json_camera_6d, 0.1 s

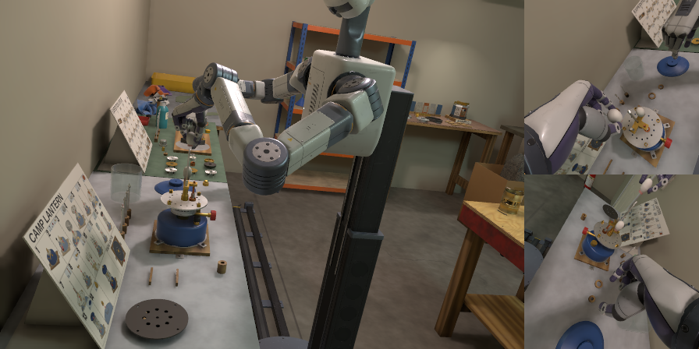R -236 -114 1649, -14 93 33, -12 32 -94, 28, tips 15 17 125, 15 76 125, 6 44 74, -10 40 66, -21 39 59. L -207 -110 1324, -7 88 48, 89 27 -37, 11, tips 15 -28 125, 15 -65 126, 7 -44 66, -10 -41 60, -21 -41 54. Base. Camera 1538, 15 -93 -33
{"right": {"position": [-0.236, -0.114, 1.649], "rotation": [0.983, 0.172, -0.063, -0.116, 0.318, -0.941], "gripper": 0.028, "thumb": [0.015, 0.017, 0.125], "index": [0.015, 0.076, 0.125], "middle": [0.006, 0.044, 0.074], "ring": [-0.010, 0.040, 0.066], "little": [-0.021, 0.039, 0.059]}, "left": {"position": [-0.207, -0.110, 1.324], "rotation": [0.458, -0.399, 0.794, 0.886, 0.272, -0.375], "gripper": 0.011, "thumb": [0.015, -0.028, 0.125], "index": [0.015, -0.065, 0.126], "middle": [0.007, -0.044, 0.066], "ring": [-0.010, -0.041, 0.060], "little": [-0.021, -0.041, 0.054]}, "base": [0.000, 0.000, 0.000]}

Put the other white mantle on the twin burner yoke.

{"right": {"position": [-0.236, -0.114, 1.650], "rotation": [0.983, 0.171, -0.063, -0.116, 0.318, -0.941], "gripper": 0.028, "thumb": [0.015, 0.017, 0.125], "index": [0.015, 0.076, 0.125], "middle": [0.006, 0.044, 0.073], "ring": [-0.010, 0.040, 0.066], "little": [-0.021, 0.039, 0.059]}, "left": {"position": [-0.216, -0.050, 1.345], "rotation": [0.405, -0.410, 0.818, 0.911, 0.263, -0.319], "gripper": 0.000, "thumb": [0.015, -0.034, 0.123], "index": [0.016, -0.058, 0.124], "middle": [0.007, -0.044, 0.066], "ring": [-0.010, -0.041, 0.059], "little": [-0.021, -0.041, 0.054]}, "base": [0.000, 0.000, 0.000]}
